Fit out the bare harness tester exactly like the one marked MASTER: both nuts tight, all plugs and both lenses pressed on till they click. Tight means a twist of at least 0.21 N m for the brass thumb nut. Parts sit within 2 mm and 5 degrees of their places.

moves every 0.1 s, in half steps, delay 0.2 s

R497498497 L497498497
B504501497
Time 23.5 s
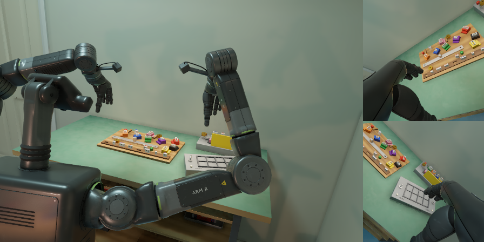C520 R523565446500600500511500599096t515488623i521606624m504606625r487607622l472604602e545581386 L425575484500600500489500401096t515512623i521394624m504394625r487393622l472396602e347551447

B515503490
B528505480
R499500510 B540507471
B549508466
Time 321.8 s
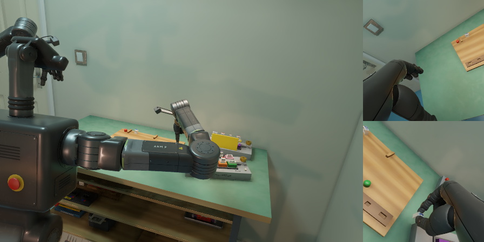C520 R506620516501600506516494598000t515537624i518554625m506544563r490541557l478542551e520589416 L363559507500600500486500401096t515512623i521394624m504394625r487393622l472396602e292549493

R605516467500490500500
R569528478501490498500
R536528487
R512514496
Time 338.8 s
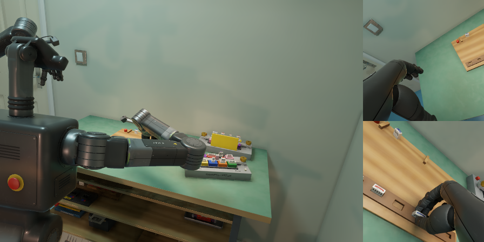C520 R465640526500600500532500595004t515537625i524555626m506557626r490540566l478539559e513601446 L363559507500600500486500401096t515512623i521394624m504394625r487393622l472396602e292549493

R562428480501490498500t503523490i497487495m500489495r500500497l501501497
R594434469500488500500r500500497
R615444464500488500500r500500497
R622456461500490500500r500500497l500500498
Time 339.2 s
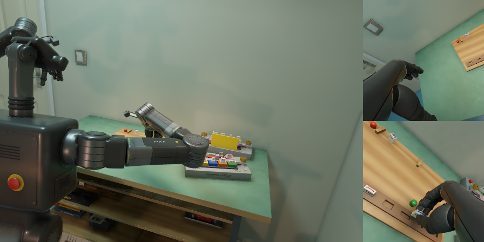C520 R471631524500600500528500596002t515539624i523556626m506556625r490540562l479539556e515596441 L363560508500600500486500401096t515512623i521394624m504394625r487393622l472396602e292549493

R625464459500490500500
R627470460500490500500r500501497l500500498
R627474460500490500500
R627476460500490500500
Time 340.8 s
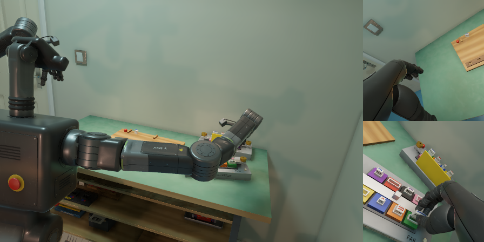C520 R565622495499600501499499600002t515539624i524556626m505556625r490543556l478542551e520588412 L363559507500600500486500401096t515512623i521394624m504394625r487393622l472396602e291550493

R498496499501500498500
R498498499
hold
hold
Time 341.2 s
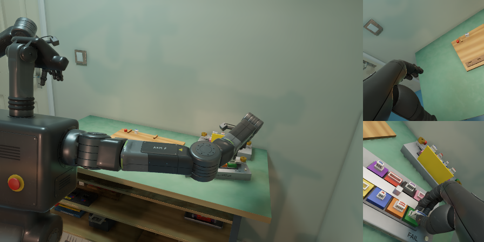C520 R566625495500600500499500600002t515539624i524556626m505556625r490543556l478542551e520589412 L363559507500600500486500401096t515512623i521394624m504394625r487393622l472396602e291550493

R499498502503500503500
R501498504504498506500
R501500504504498506500
R499502502
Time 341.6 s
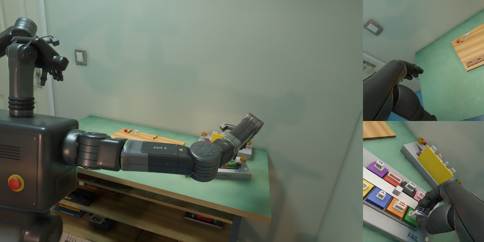C520 R566625495499600501499499600002t515539624i524556626m505556625r490543556l478542551e520589412 L363559507500600500486500401096t515512623i521394624m504394625r487393622l472396602e291550493

R496504499
R497504497
R499506497
R498508499
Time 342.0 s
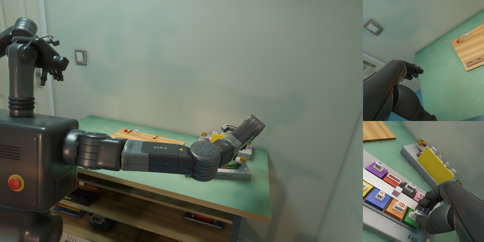C520 R566626496497600503498497600002t515539624i524555626m505556625r490543556l478542551e520589413 L363559507500600500486500401096t515512623i521394624m504394625r487393622l472396602e291550493

hold
hold
hold
R499514497502500501500
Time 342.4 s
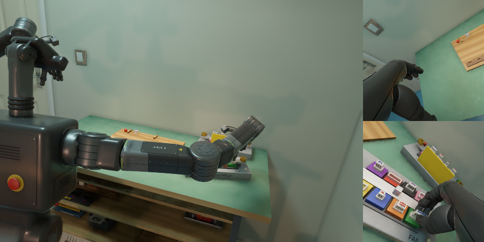C520 R566627496497600503498497600002t515539624i524556626m505556625r490543556l478542551e520589413 L363559507500600500486500401096t515512623i521394624m504394625r487393622l472396602e291550493

R501522496506500502500
R502528494
R504530495
R503528499t503522491i497486494m500490495
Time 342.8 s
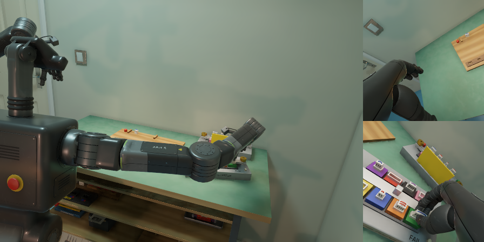C520 R566628495496600506498494600002t515539624i524556626m505556624r490543556l478542551e520589412 L363559507500600500486500401096t515512623i521394624m504394625r487393622l472396602e292549493

R503522499t503523491i497488495m500490496
R501514498
R498504499
R498500499
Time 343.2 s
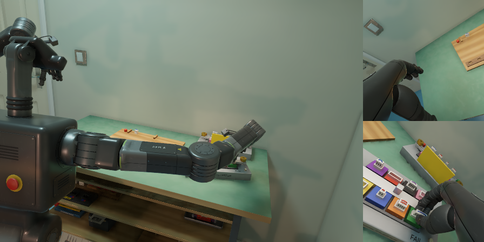C520 R566629495496600507498493600002t515539624i524556626m506556624r490543556l478542551e520589412 L363559507500600500486500401096t515512623i521394624m504394625r487393622l472396602e292549493

R498496499
R498496499500500500500
R498496499
hold
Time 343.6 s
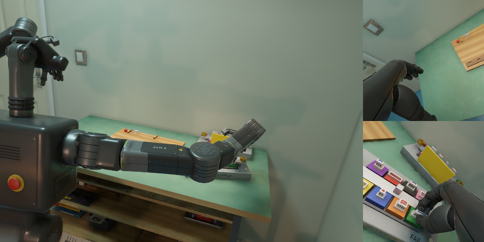C520 R566629495496600506498494600002t515539624i524556626m506557625r490543556l478542551e520589412 L363559507500600500486500401096t515512623i521394624m504394625r487393622l472396602e292550493

hold
Rt501512496i499494498m500494498
Rt500500499i500499500m500499500
Rt500499500i500501500m500501500
Rt500499500i500502500m500502500
Rt500499500i500502500m500503500
Rt500498500i500503500m500503500
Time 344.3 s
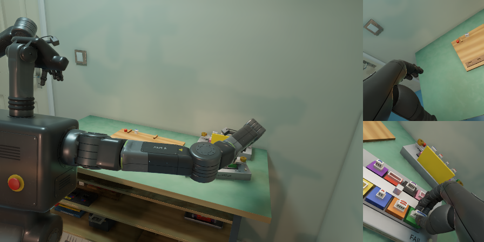C520 R566628495496600506498494600005t515537625i524557626m506558626r490543556l478542551e520589412 L363559507500600500486500401096t515512623i521394624m504394625r487393622l472396602e291550493

Rt500494500i500505500m500505500r500499504l500499503
Rm500502500
Rt500496500i499502500r500498507l501498506
Rt500499500l500499503
R494482500t500499500i500501500m500501500r500500504
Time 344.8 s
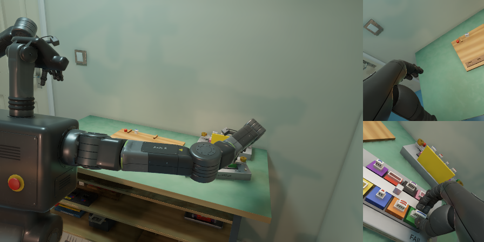C520 R566629495496600506498494600015t515532625i524562626m506563626r490542559l478541553e520589412 L363559507500600500486500401096t515512623i521394624m504394625r487393622l472396602e291550493

R487458502500502500500r500500502l500500502
R461444509498506499500r500500502
R419452520499510497500
R383468531499510497500r500499502l500500502
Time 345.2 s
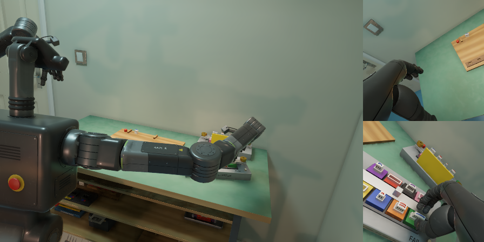C520 R565625496496600506499494600017t515531625i524563626m506563626r490541564l478540556e520589411 L363559507500600500486500401096t515512623i521394624m504394625r487393622l472396602e291550493

R365482535498510499500
R359490539498510499500
R359496539498508499500
R359498539499508502500l501499501
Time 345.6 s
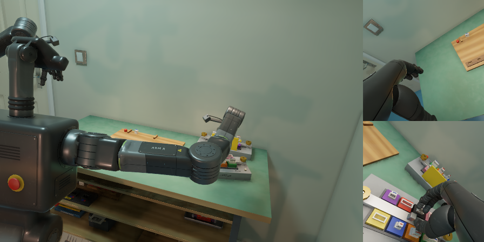C520 R545619501498600505505495600018t515530625i524564626m506563626r490540566l478540559e519586404 L363559507500600500486500401096t515512623i521394624m504394625r487393622l472396602e291550493

R359502539499508502500
R361504538500508500500
R357506538498508499500
R359508539498508499500e498528584
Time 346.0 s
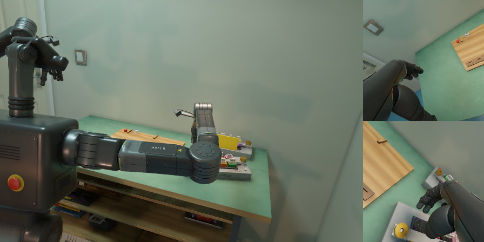C520 R518619509498600504511496599018t515530625i524564626m506563626r490540566l479539560e520587407 L363559507500600500486500401096t515512623i521394624m504394625r487393622l472396602e292550493

R361510540498508499500e494528595
R361512538500508500500e482530610
R361516538498508499500e476536617
R361516538497510501500e463532623
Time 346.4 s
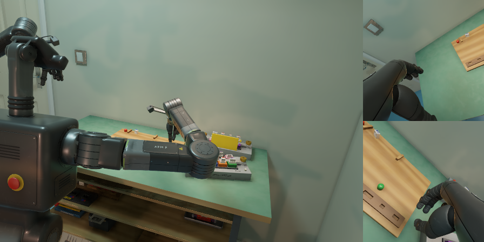C520 R491621518499600503517497599018t515530625i524564626m506563626r490540566l479539560e519592423 L363559507500600500486500401096t515512623i521394624m504394625r487393622l472396602e292549493

R362522536498510499500
R365528535498510499500
R375536534498510499500
R399544528498508499500
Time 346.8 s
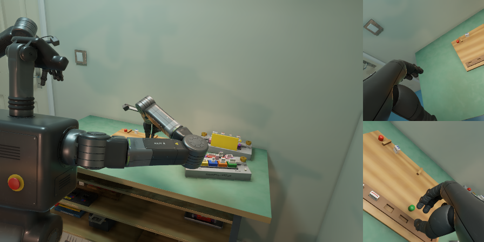C520 R463625526500600502523499597018t515530625i524564626m506563626r490540566l479539560e512599447 L363559507500600500486500401096t515512623i521394624m504394625r487393622l472396602e292549493

R435548517500506500500
R470540506500506500500
R492520499
R499506497500500500500
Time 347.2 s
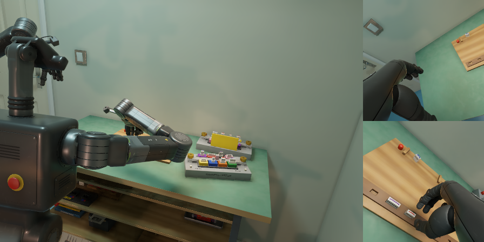C520 R443633532500600500528500596018t515530625i524564626m506563626r490540566l479539560e500605465 L363560508500600500486500401096t515512623i521394624m504394625r487393622l472396602e292549493

R501498498
hold
hold
hold
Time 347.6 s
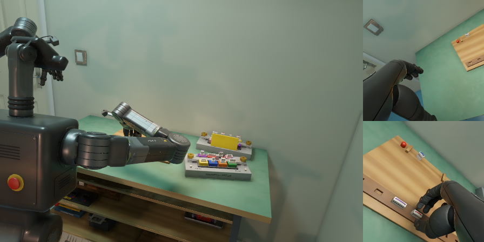C520 R442636532500600500530500596018t515530625i524564626m506563626r490540566l479539560e499607466 L363559507500600500486500401096t515512623i521394624m504394625r487393622l472396602e292549493

hold
R503496499
hold
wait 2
R499508502500502500500
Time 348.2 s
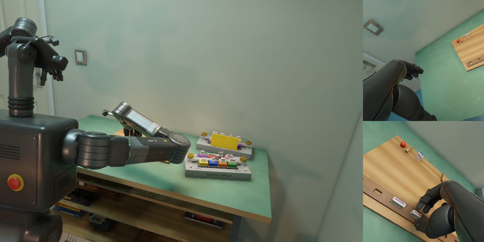C520 R443636532500600500530500596018t515530625i524564626m506563626r490540566l479539560e500607465 L363559507500600500486500401096t515512623i521394624m504394625r487393622l472396602e292549493

R500518506500504500500
R500520506
R499512502t500504500i500495500m500497500
R498508499t500506500i500493500m500494500e503498499
R499504497i500492500
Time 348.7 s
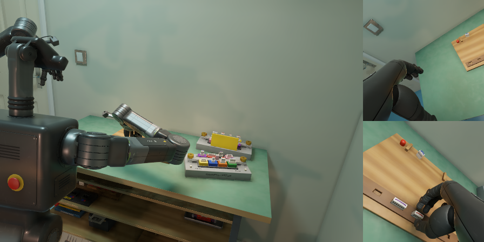C520 R443639533500600500531500595018t515530625i524564626m506563626r490540566l479539560e499608466 L363559507500600500486500401096t515512623i521394624m504394625r487393622l472396602e292549493

Rt500506500i499492499m500494500
Rt500505500i499493499m500494500
Rt500501499i499497499m500494499
Rt501507497i499495498m500498498l500500499
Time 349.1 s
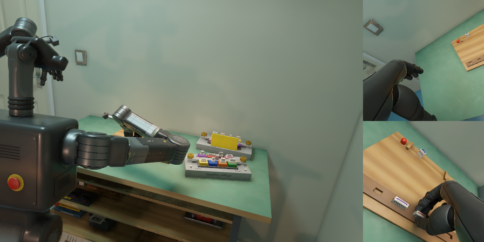C520 R443640533500600500531500595006t515536625i524556626m506557626r490540566l479539560e499608465 L363559507500600500486500401096t515512623i521394624m504394625r487393622l472396602e292549493

Rt502516494i498492497m500495496r500500498l500500498
Rt502525490i498489495m499492495r500500497l501500497
R499498497t502525490i497488495m499490495
Rt502523491i497487495r500500497l501501497
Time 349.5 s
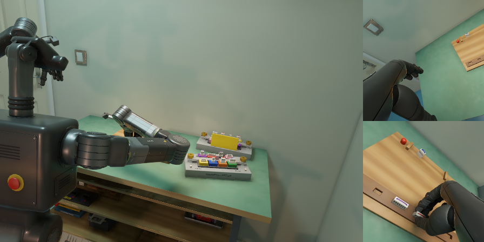C520 R443640533500600500531500595004t515536624i524555626m506555625r490540566l479539559e499608465 L363559508500600500486500401096t515512623i521394624m504394625r487393622l472396602e292549493

R499500497r500500497
Rl500500497
Rr500500497l500500498
R499498497
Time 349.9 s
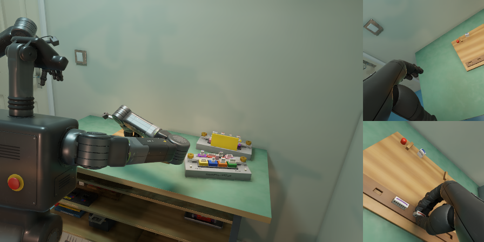C520 R443640533500600500531500595002t515538624i524555626m506555625r490540562l479540555e499608465 L363559507500600500486500401096t515512623i521394624m504394625r487393622l472396602e292549493

Rr500500497l500501498
R501484496
R509460493500498500500
R534438482500494500500i497486494r499501499l500501499
R568434469500490500500
